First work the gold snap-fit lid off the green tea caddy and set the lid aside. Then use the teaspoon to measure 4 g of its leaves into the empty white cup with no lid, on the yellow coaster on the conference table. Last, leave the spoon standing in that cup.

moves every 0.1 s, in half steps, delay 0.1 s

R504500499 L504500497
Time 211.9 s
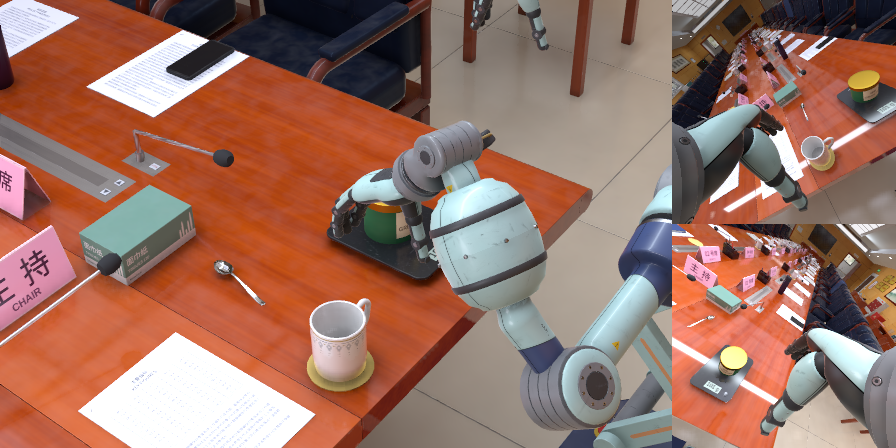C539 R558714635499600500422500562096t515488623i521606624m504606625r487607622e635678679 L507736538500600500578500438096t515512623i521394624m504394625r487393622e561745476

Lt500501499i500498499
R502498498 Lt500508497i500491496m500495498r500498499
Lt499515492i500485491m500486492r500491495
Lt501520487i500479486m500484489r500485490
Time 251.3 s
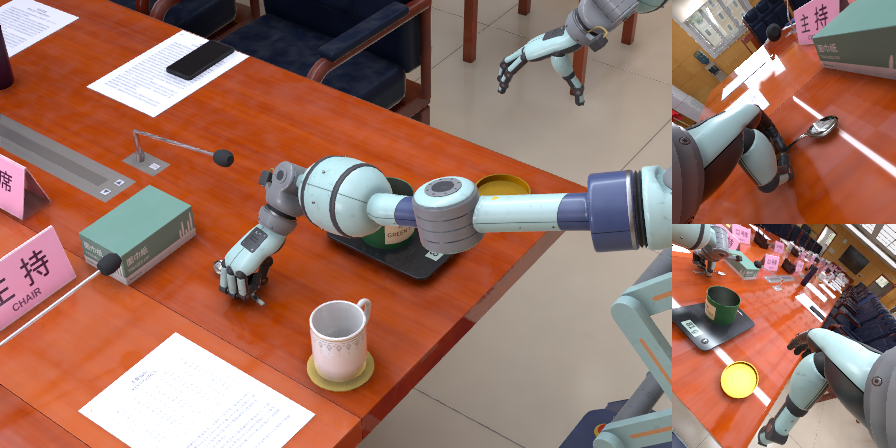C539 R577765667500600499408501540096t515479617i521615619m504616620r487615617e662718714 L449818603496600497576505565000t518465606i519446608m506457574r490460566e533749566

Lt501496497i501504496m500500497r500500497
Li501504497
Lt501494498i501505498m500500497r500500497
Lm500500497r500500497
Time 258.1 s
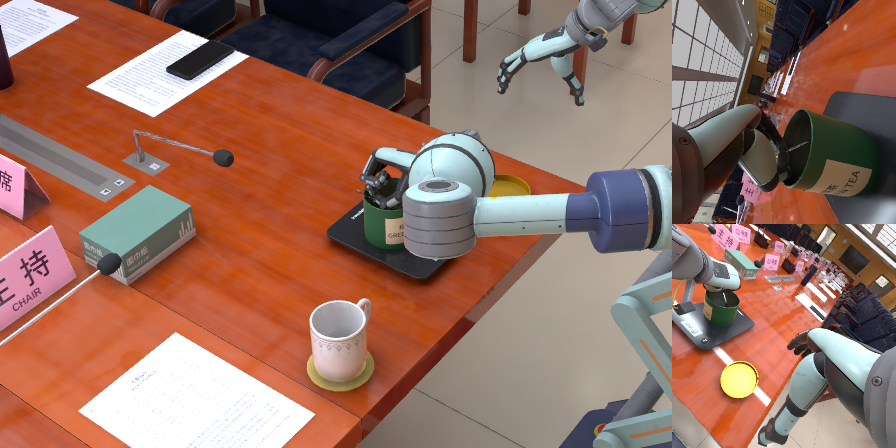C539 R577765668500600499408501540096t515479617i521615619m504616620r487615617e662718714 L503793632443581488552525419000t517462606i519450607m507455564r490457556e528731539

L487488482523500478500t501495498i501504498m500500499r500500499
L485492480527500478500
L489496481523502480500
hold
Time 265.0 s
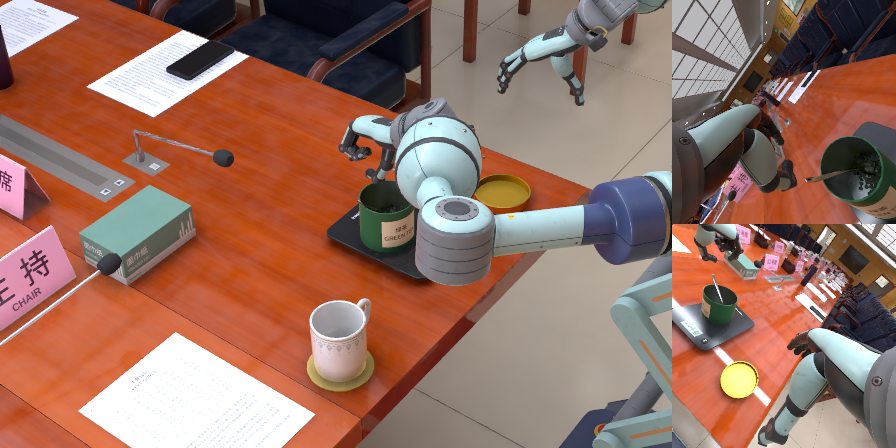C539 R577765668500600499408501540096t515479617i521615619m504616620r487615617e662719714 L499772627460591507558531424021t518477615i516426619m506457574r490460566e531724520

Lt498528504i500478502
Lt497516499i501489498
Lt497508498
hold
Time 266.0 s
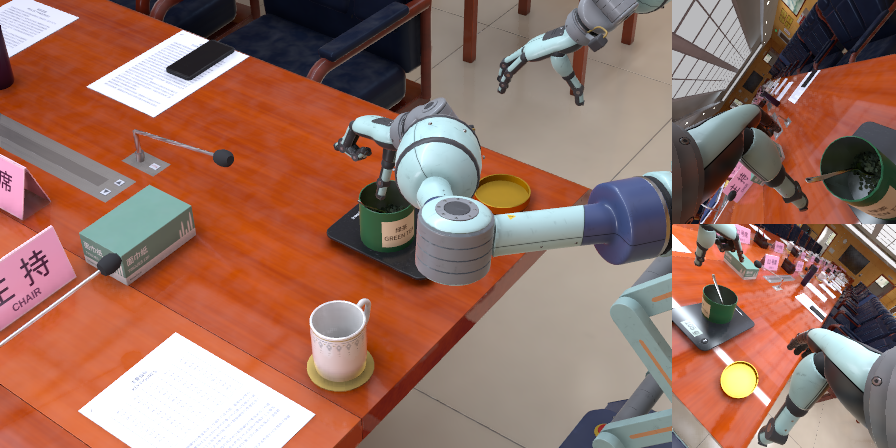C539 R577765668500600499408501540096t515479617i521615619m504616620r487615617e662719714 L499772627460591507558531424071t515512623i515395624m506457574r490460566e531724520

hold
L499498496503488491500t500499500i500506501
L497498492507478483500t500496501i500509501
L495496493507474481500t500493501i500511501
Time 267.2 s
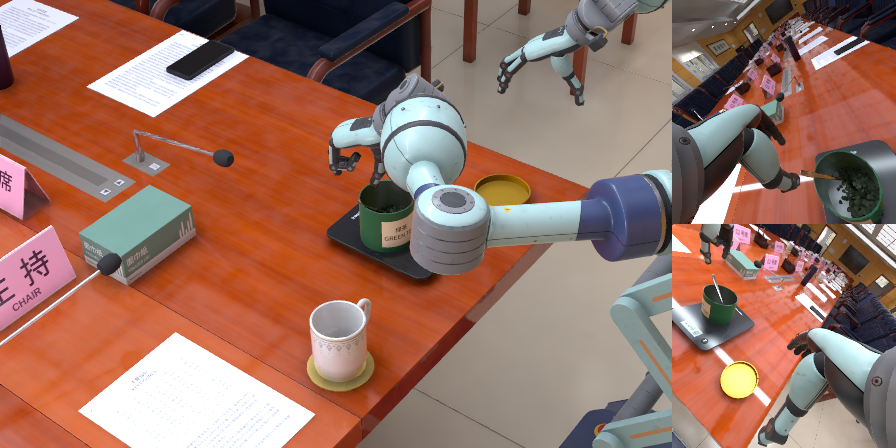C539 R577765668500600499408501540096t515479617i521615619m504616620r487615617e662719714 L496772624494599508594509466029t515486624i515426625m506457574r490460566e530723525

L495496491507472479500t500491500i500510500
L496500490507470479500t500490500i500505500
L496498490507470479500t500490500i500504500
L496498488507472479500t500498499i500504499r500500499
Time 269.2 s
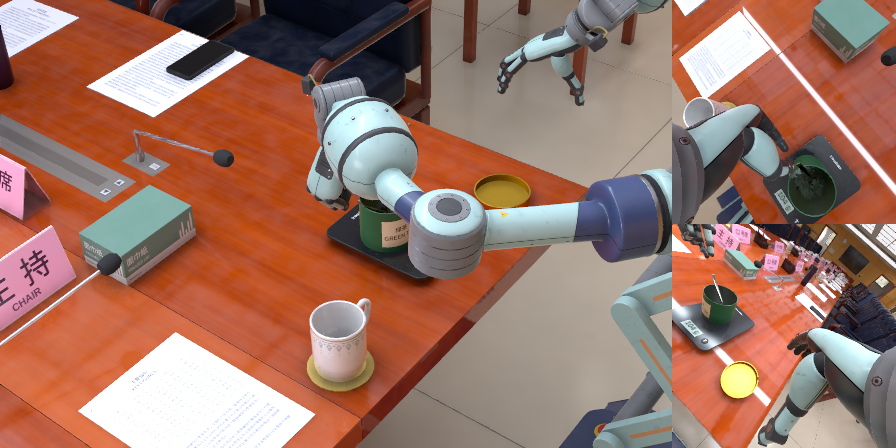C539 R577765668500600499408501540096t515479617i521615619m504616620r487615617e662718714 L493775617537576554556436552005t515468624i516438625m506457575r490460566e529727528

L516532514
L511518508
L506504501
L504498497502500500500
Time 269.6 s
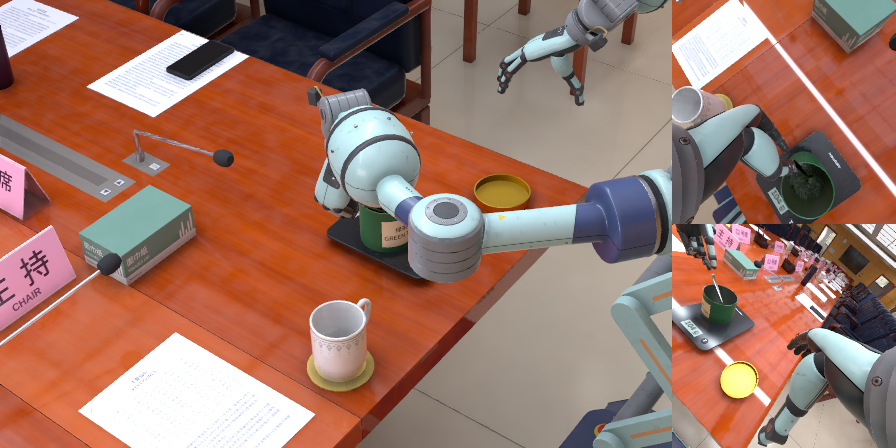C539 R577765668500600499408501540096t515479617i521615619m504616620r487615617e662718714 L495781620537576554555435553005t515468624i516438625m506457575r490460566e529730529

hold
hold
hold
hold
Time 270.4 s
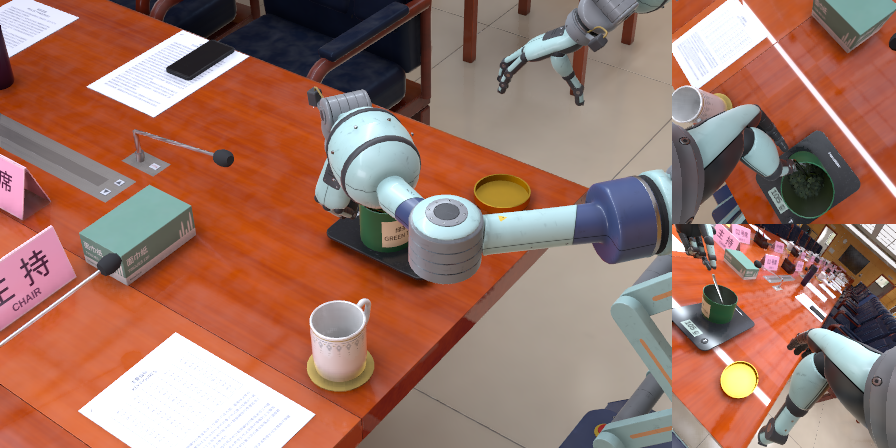C539 R577765668500600499408501540096t515479617i521615619m504616620r487615617e662718714 L495781620537575555555435552005t515468624i516438625m506457575r490460566e529730529

L514518512495494497500
L514518510e494506537
L513518508498496498500e495504535
L513514508498496498500
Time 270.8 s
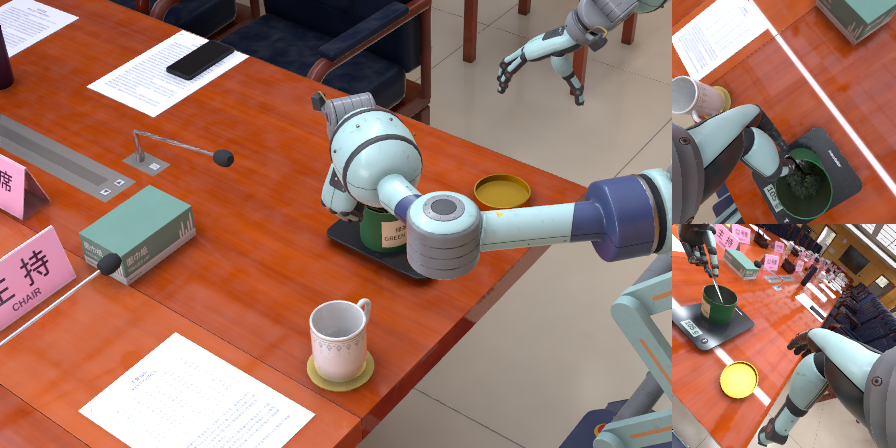C539 R577765668500600499408501540096t515479617i521615619m504616620r487615617e662718714 L498785622536576554552436556005t515468624i516438625m506457575r490460566e528731531

L511508504498496498500
L504502501
hold
Lt500499500
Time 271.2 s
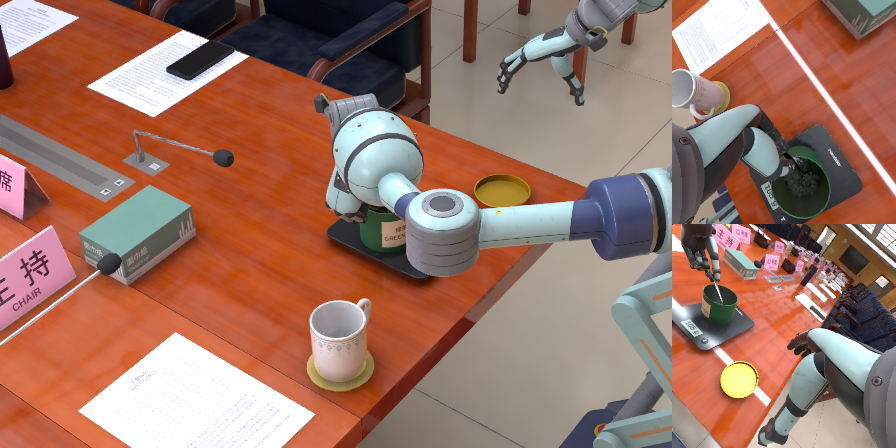C539 R577765668500600499408501540096t515479617i521615619m504616620r487615617e662718714 L499787623536576554550436558005t515468624i516438625m506457575r490460566e528731533

L504498497t500496500i500503500
hold
Lt500496500i500504500
Lt500497500i500504500
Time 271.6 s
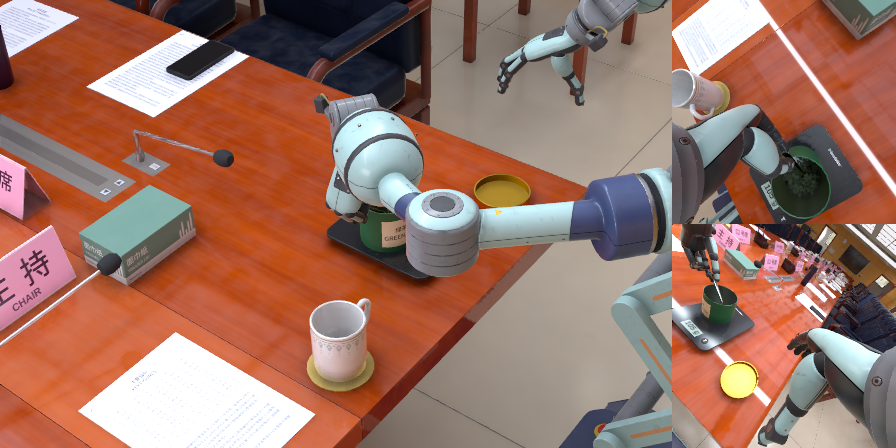C539 R577765668500600499408501540096t515479617i521615619m504616620r487615617e662718714 L499787623536576554550436558001t515465624i516440625m506457574r490460566e528731533

Lt500497500i500504500
Lt500497500i501504500
Lt500497500i501504500
Lt500497500i501504500
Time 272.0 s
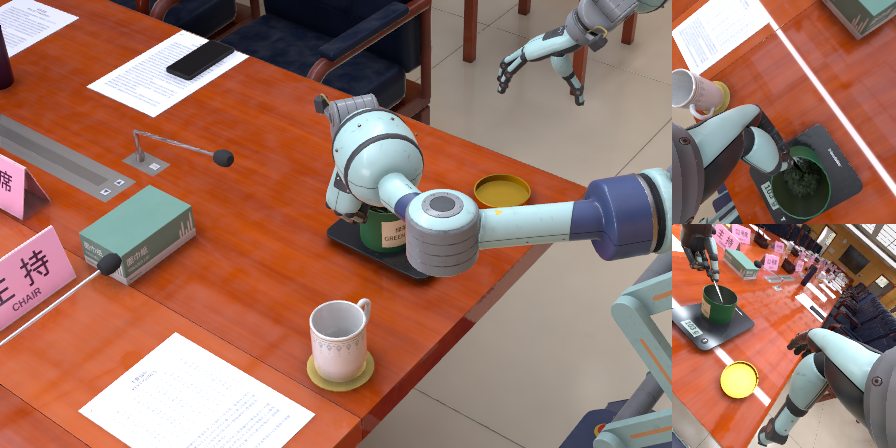C539 R577765668500600499408501540096t515479617i521615619m504616620r487615617e662718714 L499787623536576554550436558000t515462624i516445625m506457574r490460566e528731533

Lt500501500i500501500
Lt501493497i501508497m500500499r500500499
Lt501485494i502515493m500500497r500500497
Lt502479491i503519491
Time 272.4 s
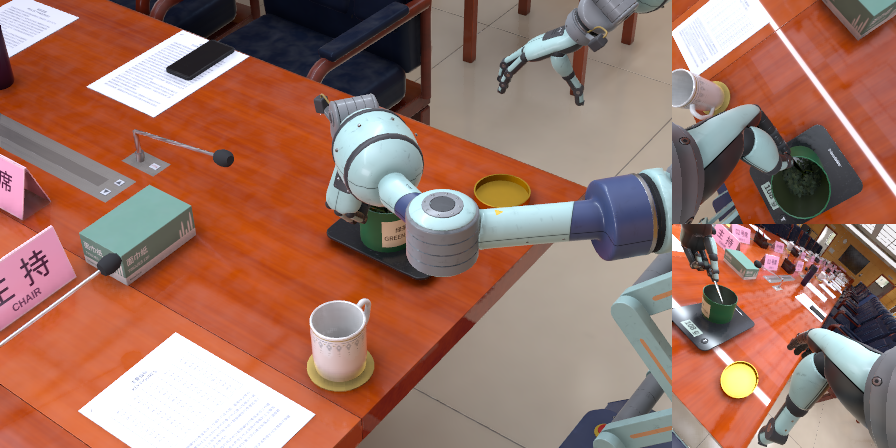C539 R577765668500600499408501540096t515479617i521615619m504616620r487615617e662718714 L499787623536576554550436558000t515461624i517447625m506457574r490460566e528731533

Lm500500497r500500497
Lm500500497r500500497
Lm500500497
Lm500500497r500500497
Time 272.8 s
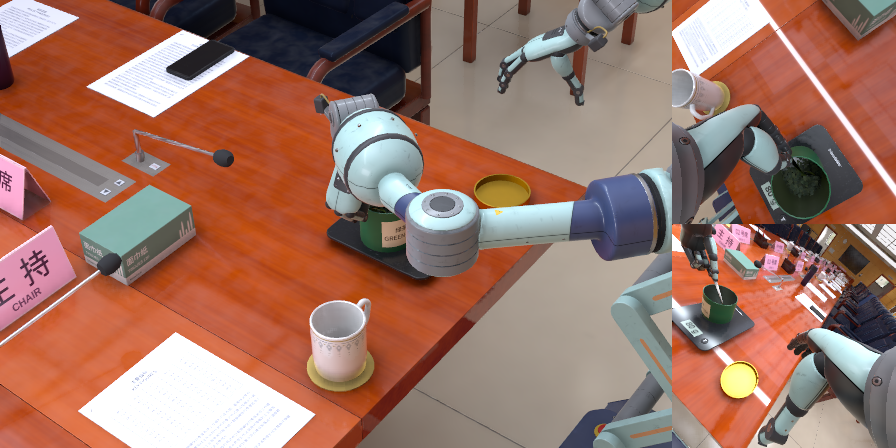C539 R577765668500600499408501540096t515479617i521615619m504616620r487615617e662718714 L499787623536576554550436558000t515459623i519448625m506457570r490460562e528731533

hold
Lt504482492m500500497r500499497
hold
Lt505482493i501518491m500500497r500499497
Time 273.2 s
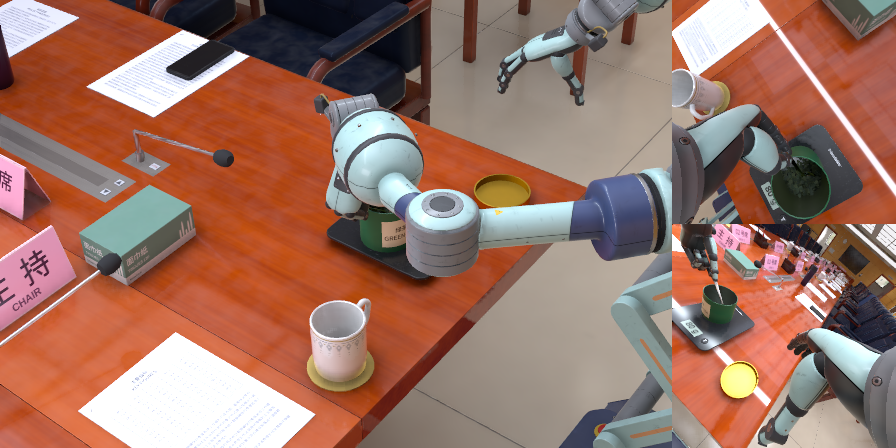C539 R577765668500600499408501540096t515479617i521615619m504616620r487615617e662718714 L499787623536576554550436558000t514459623i519448625m506457567r490459559e528731533

hold
hold
Lt505481492m500499498r500499499
hold
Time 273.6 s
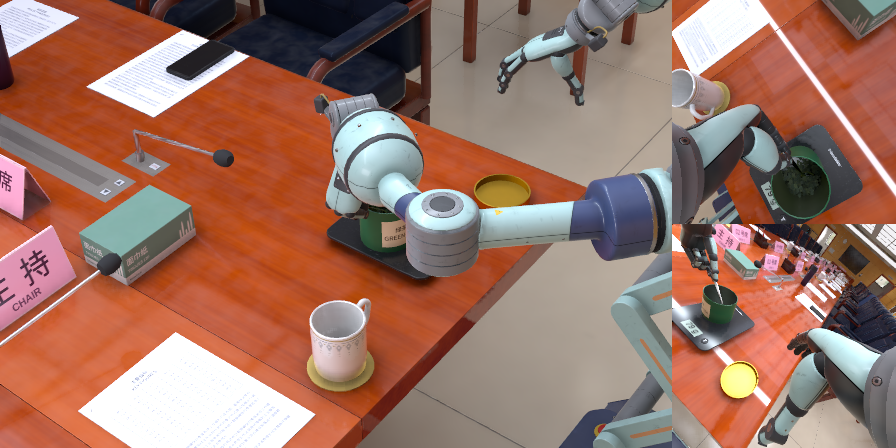C539 R577765668500600499408501540096t515479617i521615619m504616620r487615617e662718714 L499787623536576554550436558000t515460624i517448625m507457564r490458556e528731533

hold
hold
Li503517492m500499500r500499500
hold
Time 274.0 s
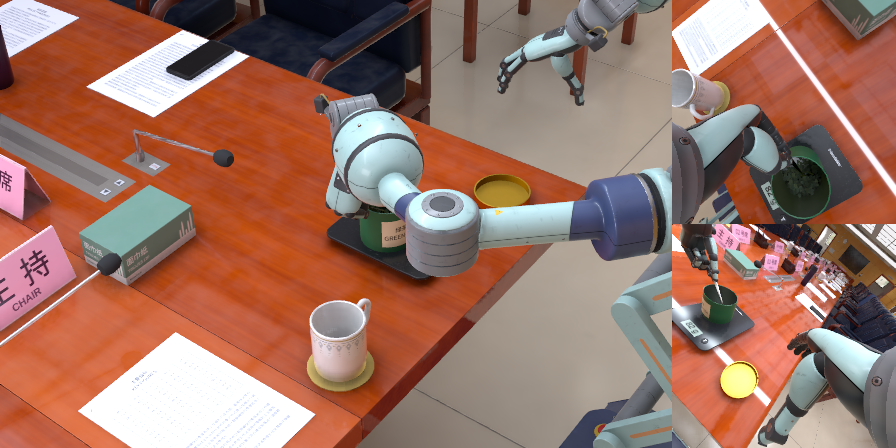C539 R577765668500600499408501540096t515479617i521615619m504616620r487615617e662718714 L499787623536576554550436558000t515460623i517448625m507456563r490457556e528731533

hold
hold
hold
hold
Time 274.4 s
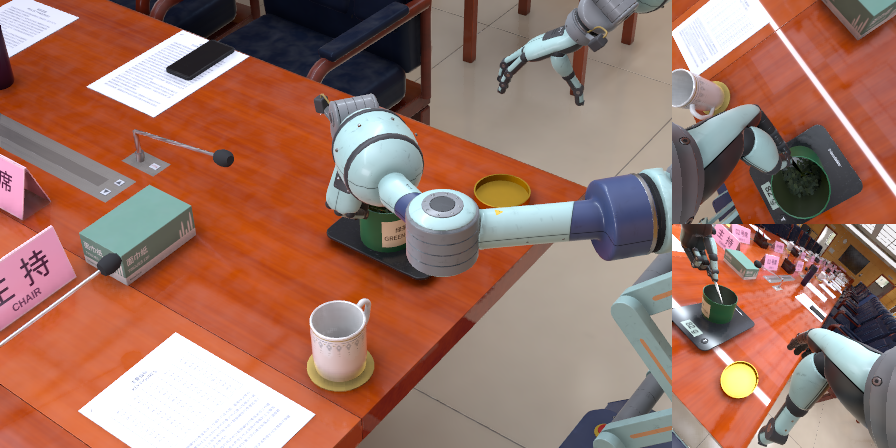C539 R577765668500600499408501540096t515479617i521615619m504616620r487615617e662718714 L499787623536576554550436558000t515460623i517448625m507455563r490457556e528731533

hold
hold
hold
hold
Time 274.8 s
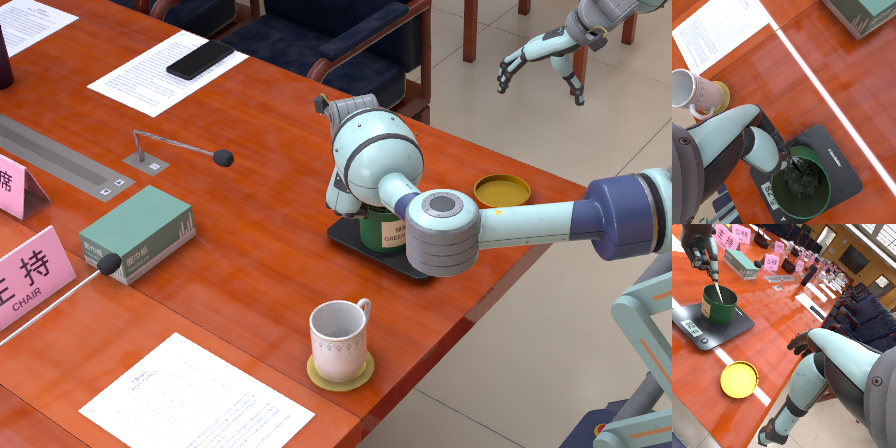C539 R577765668500600499408501540096t515479617i521615619m504616620r487615617e662718714 L499787623536576554550436558000t515460623i517448625m507455563r490457556e528731533

hold
Lt506480492
hold
hold
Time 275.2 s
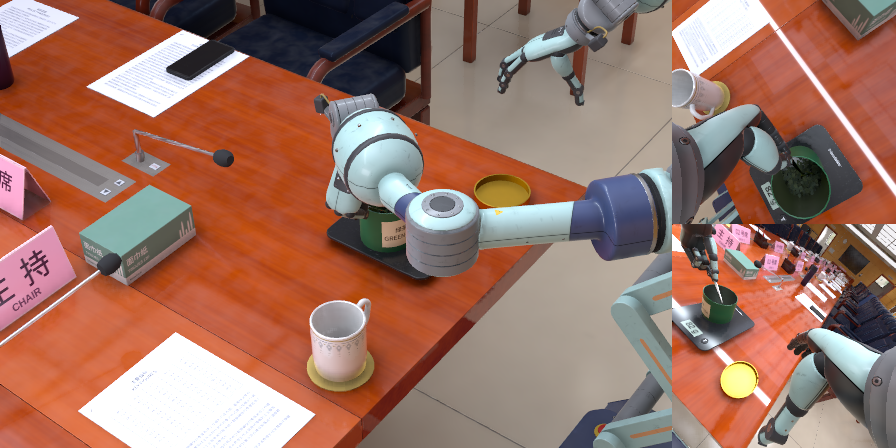C539 R577765668500600499408501540096t515479617i521615619m504616620r487615617e662718714 L499787623536576554550436558000t515460624i517448625m507455563r490457556e528731533

hold
hold
hold
hold
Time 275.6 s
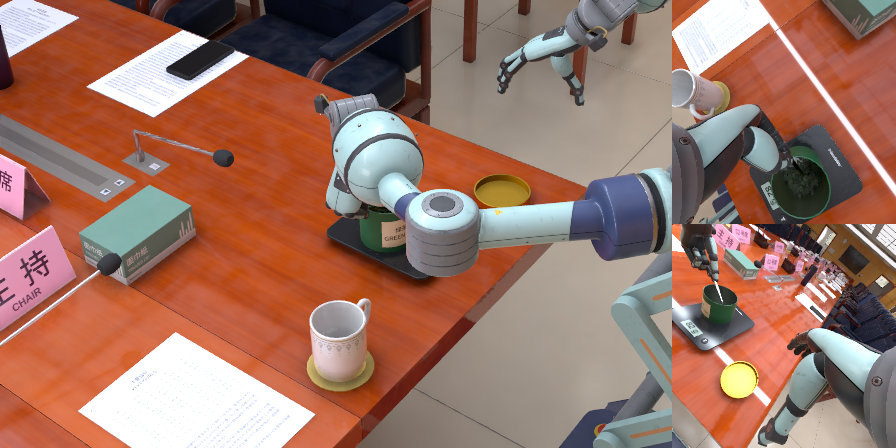C539 R577765668500600499408501540096t515479617i521615619m504616620r487615617e662718714 L499787623536576554550436558000t516459624i517448625m507455563r490457556e528731533

hold
hold
hold
hold
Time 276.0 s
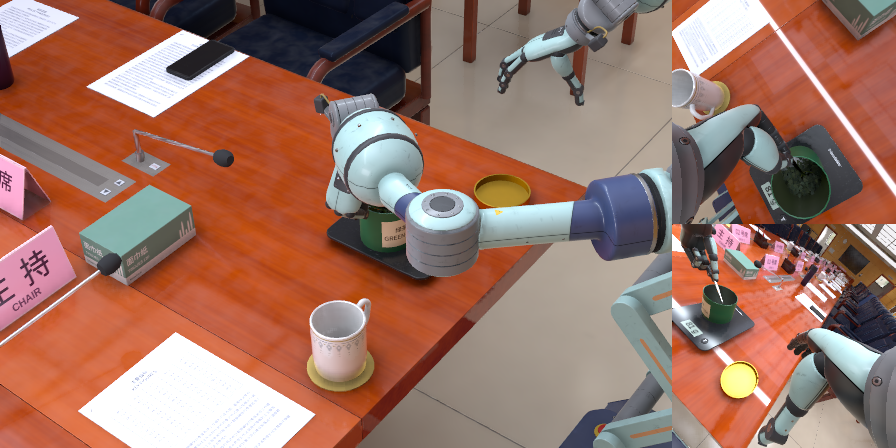C539 R577765668500600499408501540096t515479617i521615619m504616620r487615617e662718714 L499787623536576554550436558000t516459624i517448625m507455563r490457556e528731533

hold
hold
hold
hold
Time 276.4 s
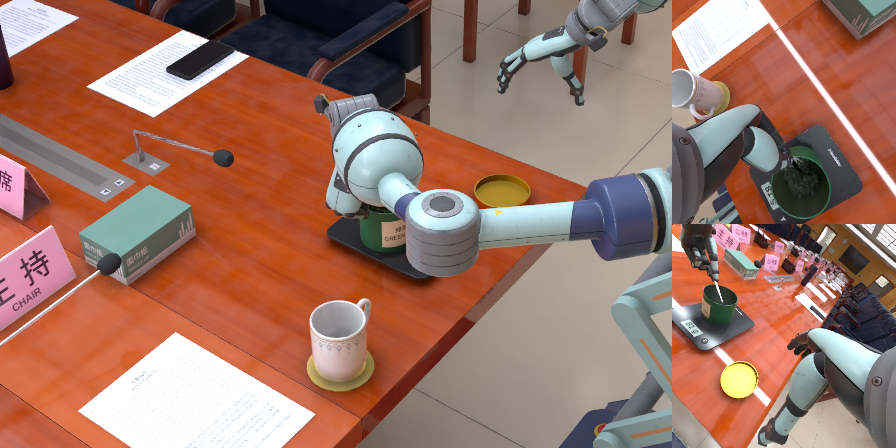C539 R577765668500600499408501540096t515479617i521615619m504616620r487615617e662718714 L499787623536576554550436558000t516459624i517448625m507455563r490457556e528731533

hold
hold
hold
hold
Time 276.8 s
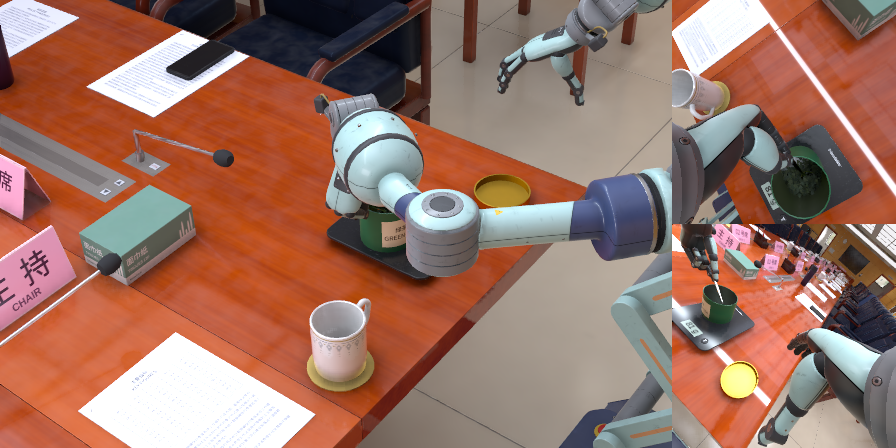C539 R577765668500600499408501540096t515479617i521615619m504616620r487615617e662718714 L499787623536576554550436558000t516459624i517448625m507455563r490457556e528731533

hold
hold
hold
hold
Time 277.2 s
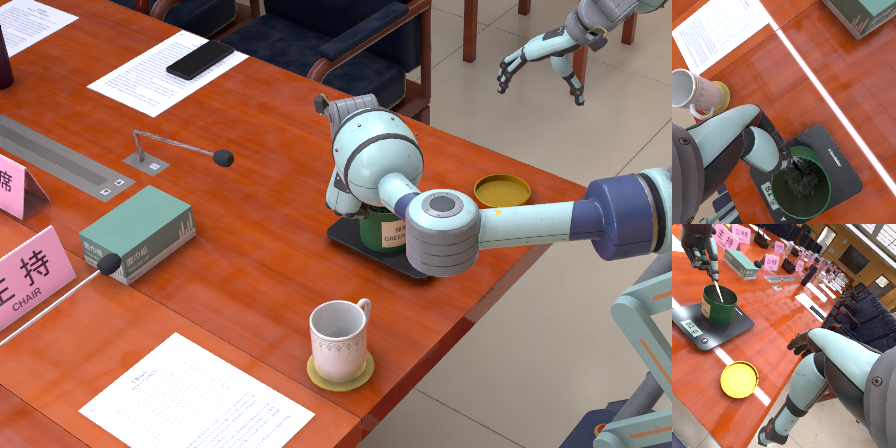C539 R577765668500600499408501540096t515479617i521615619m504616620r487615617e662718714 L499787623536576554550436558000t516459624i517448625m507455563r490457556e528731533

hold
hold
hold
hold
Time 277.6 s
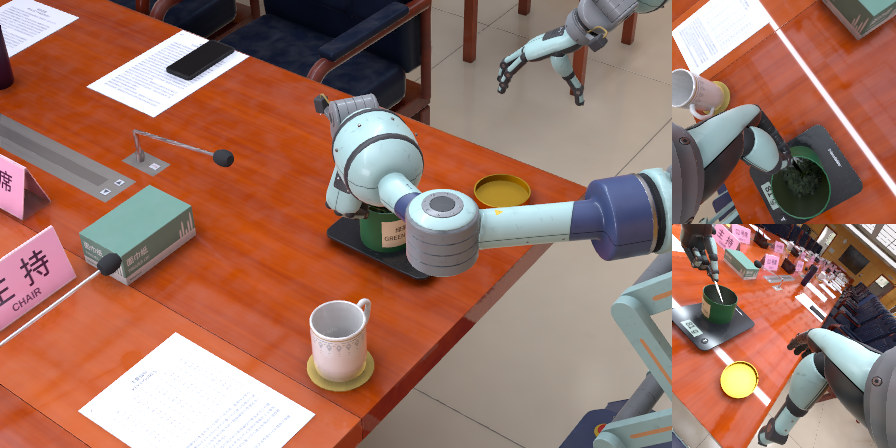C539 R577765668500600499408501540096t515479617i521615619m504616620r487615617e662718714 L499787623536576554550436558000t516459624i517448625m507455563r490457556e528731533

hold
hold
hold
hold
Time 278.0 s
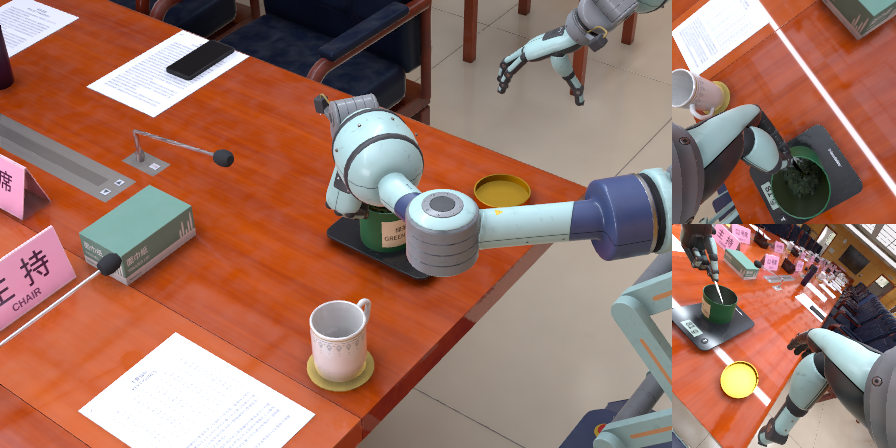C539 R577765668500600499408501540096t515479617i521615619m504616620r487615617e662718714 L499787623536576554550436558000t516459624i517448625m507455563r490457556e528731533

hold
hold
hold
hold
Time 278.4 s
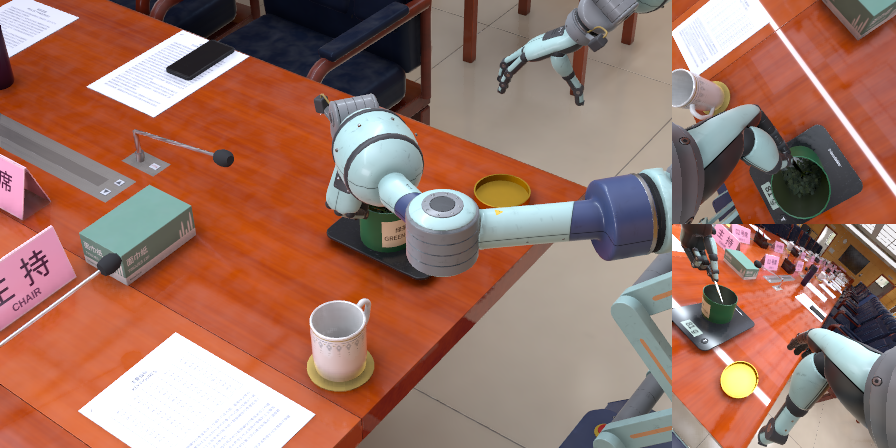C539 R577765668500600499408501540096t515479617i521615619m504616620r487615617e662718714 L499787623536576554550436558000t516459624i517448625m507455563r490457556e528731533

hold
hold
hold
hold
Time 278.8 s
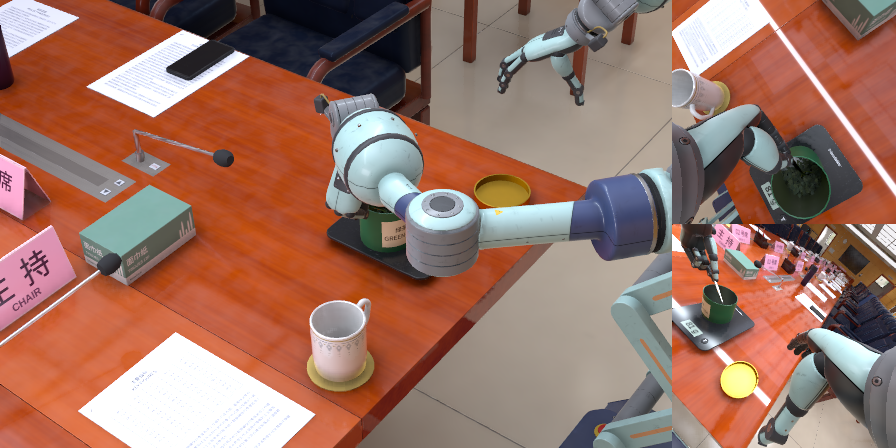C539 R577765668500600499408501540096t515479617i521615619m504616620r487615617e662718714 L499787623536576554550436558000t516459624i517448625m507455563r490457556e528731533

hold
hold
hold
hold
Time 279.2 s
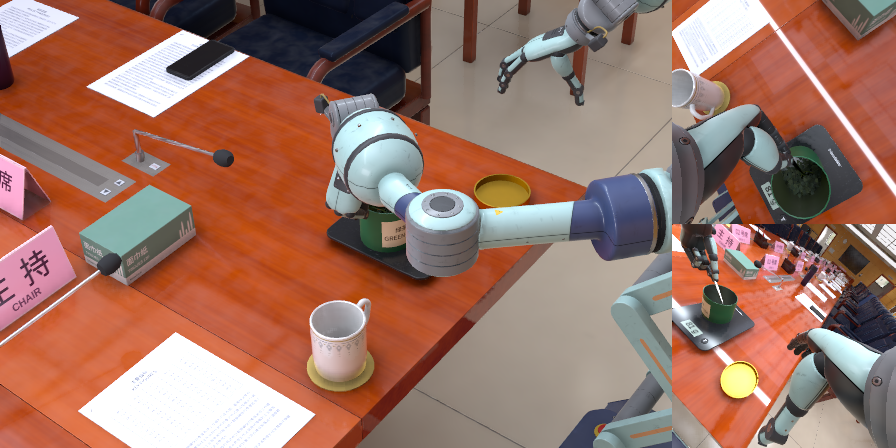C539 R577765668500600499408501540096t515479617i521615619m504616620r487615617e662718714 L499787623536576554550436558000t516459624i517448625m507455563r490457556e528731533

hold
hold
hold
hold
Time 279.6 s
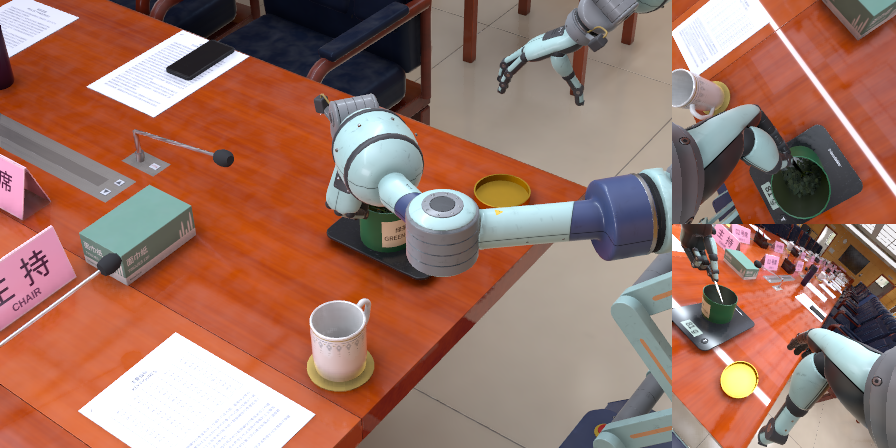C539 R577765668500600499408501540096t515479617i521615619m504616620r487615617e662718714 L499787623536576554550436558000t516459624i517448625m507455563r490457556e528731533

hold
hold
hold
hold
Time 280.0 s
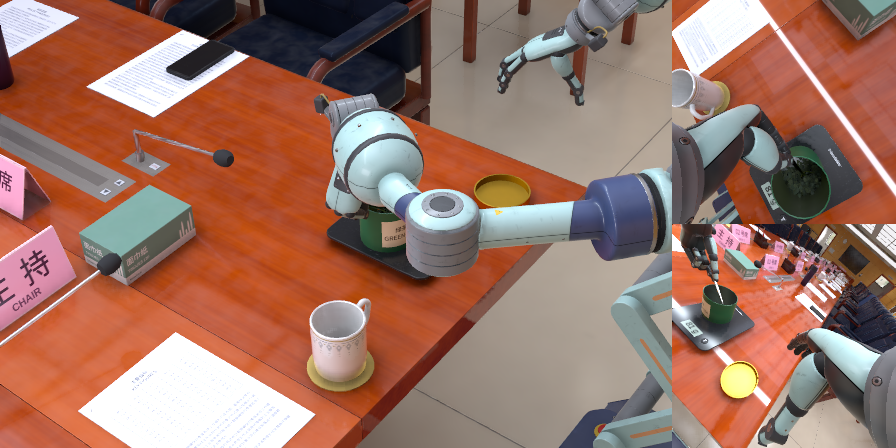C539 R577765668500600499408501540096t515479617i521615619m504616620r487615617e662718714 L499787623536576554550436558000t516459624i517448625m507455563r490457556e528731533

hold
hold
hold
hold
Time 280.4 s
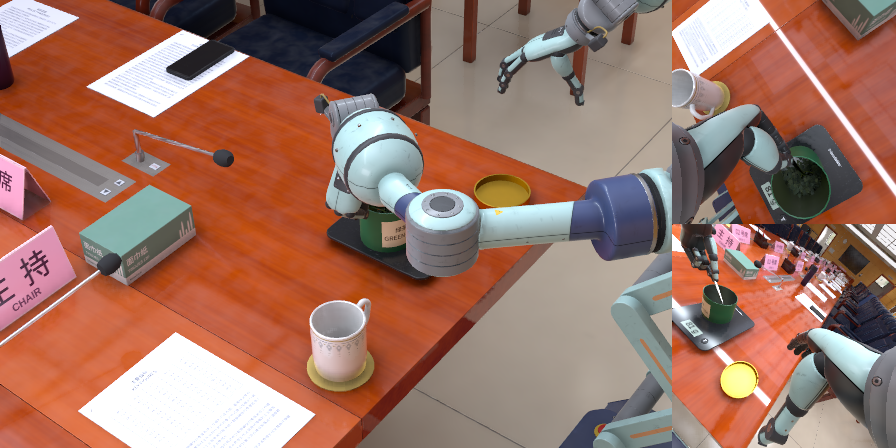C539 R577765668500600499408501540096t515479617i521615619m504616620r487615617e662718714 L499787623536576554550436558000t516459624i517448625m507455563r490457556e528731533

hold
hold
hold
hold
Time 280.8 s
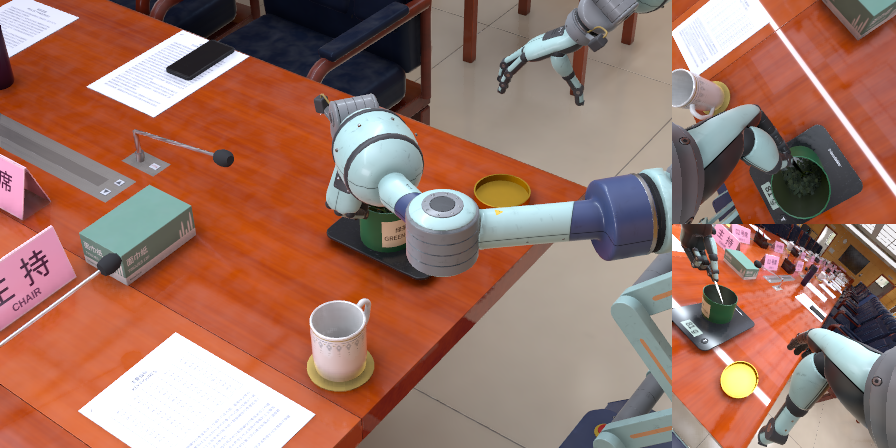C539 R577765668500600499408501540096t515479617i521615619m504616620r487615617e662718714 L499787623536576554550436558000t516459624i517448625m507455563r490457556e528731533

hold
hold
hold
Lt503480491i503517492
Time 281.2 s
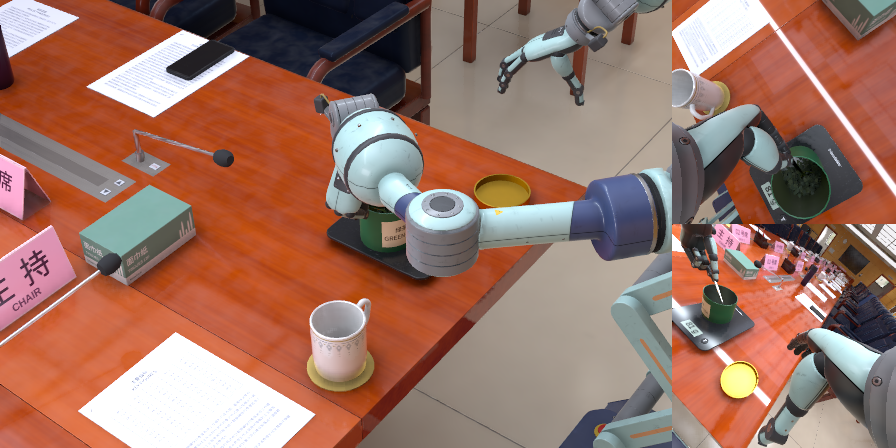C539 R577765668500600499408501540096t515479617i521615619m504616620r487615617e662718714 L499787623536576554550436558000t516459624i517448625m507455563r490457556e528731533

hold
hold
hold
hold
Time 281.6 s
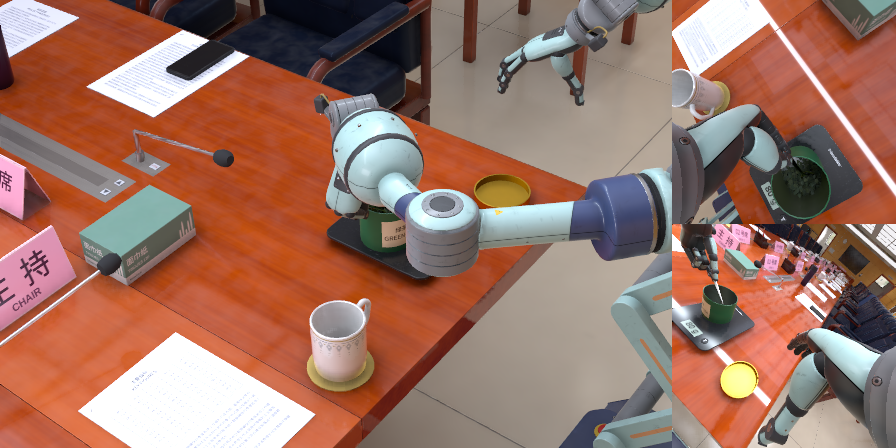C539 R577765668500600499408501540096t515479617i521615619m504616620r487615617e662718714 L499787623536576554550436558000t515459623i517447625m507455563r490457556e528731533

Lt504482492
hold
hold
hold
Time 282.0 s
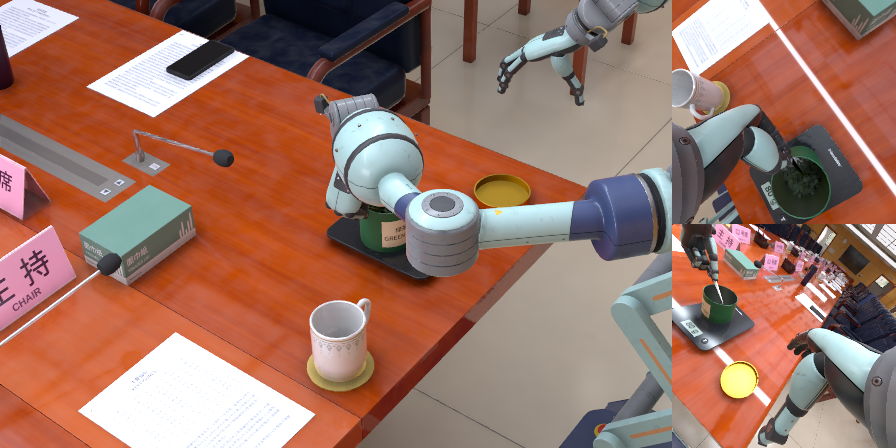C539 R577765668500600499408501540096t515479617i521615619m504616620r487615617e662718714 L499787623536576554550436558000t516459623i517447625m507455563r490457556e528731533

hold
hold
hold
hold
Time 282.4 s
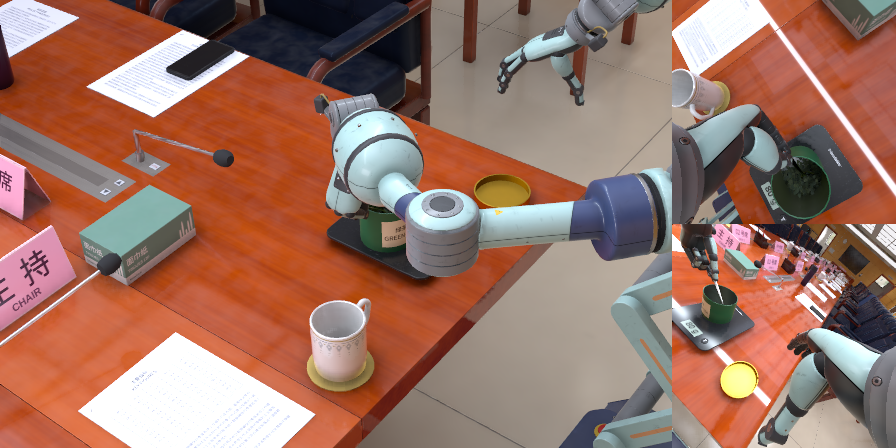C539 R577765668500600499408501540096t515479617i521615619m504616620r487615617e662718714 L499787623536576554550436558000t516459623i517447625m507455563r490457556e528731533

hold
hold
hold
hold
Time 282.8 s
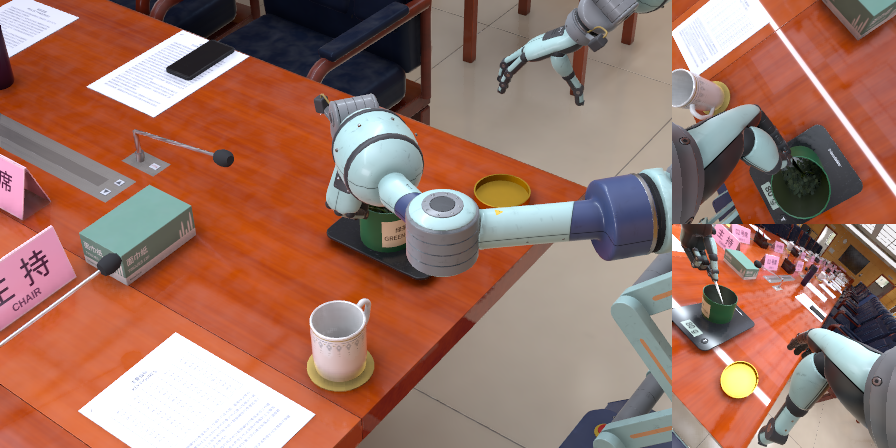C539 R577765668500600499408501540096t515479617i521615619m504616620r487615617e662718714 L499787623536576554550436558000t516459623i517447625m507455563r490457556e528731533

L506494501497494494500
L508492501496488490500
L503492495500488486500
L498494486507490481500
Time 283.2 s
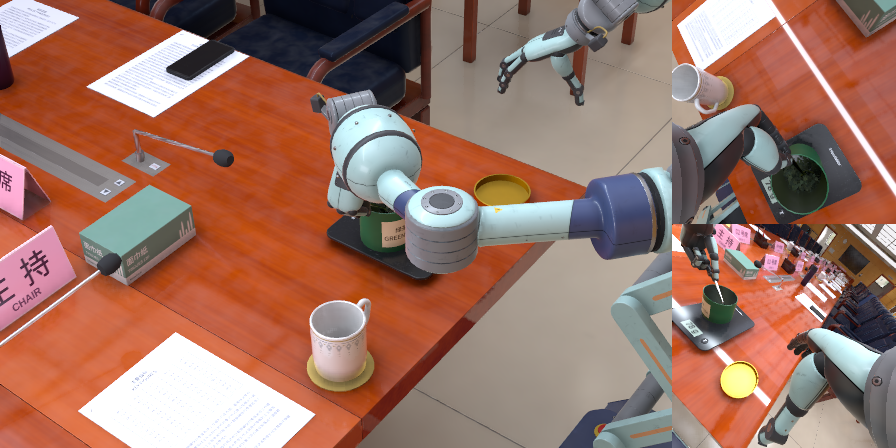C539 R577765668500600499408501540096t515479617i521615619m504616620r487615617e662718714 L499786624536576555544434562000t516459623i517447625m507455563r490457556e528731534

L491496479515494479500t505481492
L486498476521498480500
L486502474525500478500
L484504474527500476500
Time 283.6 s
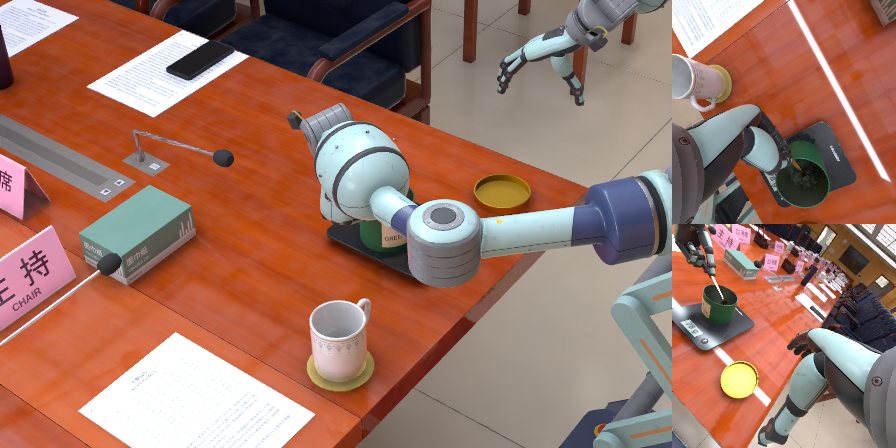C539 R577765668500600499408501540096t515479617i521615619m504616620r487615617e662718714 L497785620545562564530422554000t516459623i518447625m507455563r490457556e528733531

L484506474527500476500
L486506474527500478500
L488498476523500480500
L491486479520500483500
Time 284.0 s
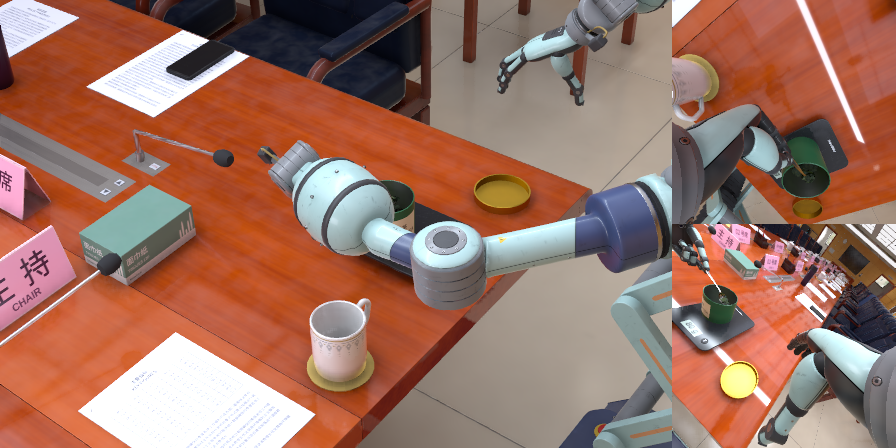C539 R577765668500600499408501540096t515479617i521615619m504616620r487615617e662718714 L493786615554539574514408538000t516459623i518447625m507455563r490457556e530739526

L493480481516500485500
L493478483514500488500
L498486488509500493500
hold
